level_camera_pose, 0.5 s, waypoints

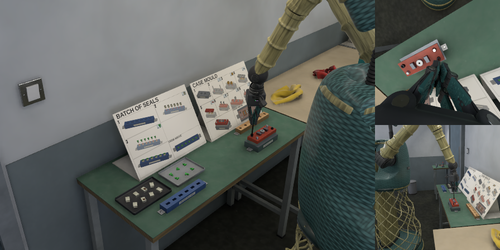R 304 909 1621, 0 100 9, -100 0 -4, 5. Base. Camera 1058, 0 50 86, 100 0 0
R576727655500600509400500496005 B500500500

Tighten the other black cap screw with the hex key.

R576727655502600508402500520072
